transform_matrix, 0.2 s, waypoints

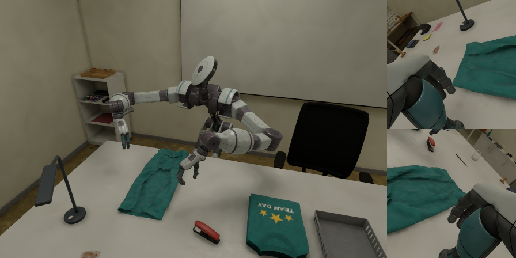R 761 -269 204, 0 0 -100, 66 75 0, 55, tips 21 20 153, 30 96 155, 6 96 155. L 834 257 187, 0 0 -100, -86 52 0, 56, tips 21 -20 153, 30 -96 155, 6 -96 155. Base. Camera 1695 751 1051, -77 -42 -49, -48 87 1
right matrix: -0.754 0.656 0.001 0.761 0.656 0.754 -0.001 -0.269 -0.002 0.000 -1.000 0.204; gripper: 0.055; thumb: 0.021 0.020 0.153; index: 0.030 0.096 0.155; middle: 0.006 0.096 0.155
left matrix: -0.519 -0.855 0.002 0.834 -0.855 0.519 0.003 0.257 -0.004 0.000 -1.000 0.187; gripper: 0.056; thumb: 0.021 -0.020 0.153; index: 0.030 -0.096 0.155; middle: 0.006 -0.096 0.155
base: 0.000 0.000 0.000

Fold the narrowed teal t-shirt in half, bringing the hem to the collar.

right matrix: -0.764 0.645 -0.001 0.762 0.645 0.764 -0.001 -0.268 0.000 -0.001 -1.000 0.203; index: 0.030 0.095 0.155; middle: 0.006 0.095 0.154
left matrix: -0.519 -0.855 0.001 0.834 -0.855 0.519 0.004 0.257 -0.004 0.001 -1.000 0.187
base: 0.006 -0.032 0.042
